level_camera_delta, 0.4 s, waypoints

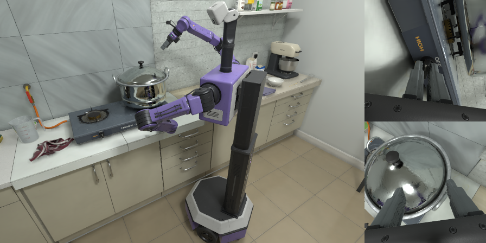R -129 285 1525, -67 72 18, 26 0 97, 70. L -184 740 1262, -49 24 84, 32 -84 43, 12. Base. Camera 779, -1 52 86, 100 1 0

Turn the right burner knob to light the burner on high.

R500499500501499500500 L501499501525489460496 B500500500
